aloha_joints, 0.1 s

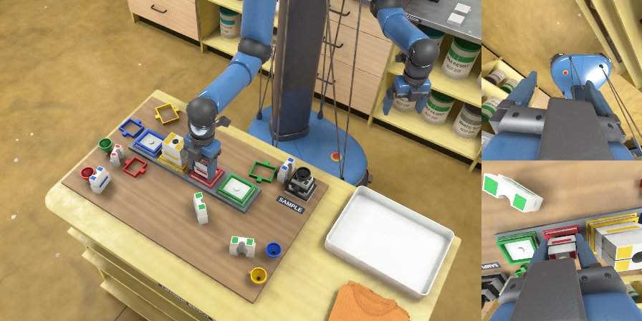R joints 42 1 102 0 -98 6, 363 -473 74, 7 -7 -100, -75 -66 0, 53. L joints -10 -15 124 0 -109 -1, 330 172 107, 0 0 -100, -19 -98 0, 94. Torso joints 668. Base. Camera 1173 -580 1188, -58 16 -80, 27 96 0
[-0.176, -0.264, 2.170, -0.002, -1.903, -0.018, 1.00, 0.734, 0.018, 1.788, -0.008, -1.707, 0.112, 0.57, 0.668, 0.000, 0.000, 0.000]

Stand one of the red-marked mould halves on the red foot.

[-0.176, -0.265, 2.170, -0.002, -1.903, -0.019, 1.00, 0.734, 0.016, 1.774, -0.007, -1.690, 0.113, 0.51, 0.668, 0.000, 0.000, 0.000]
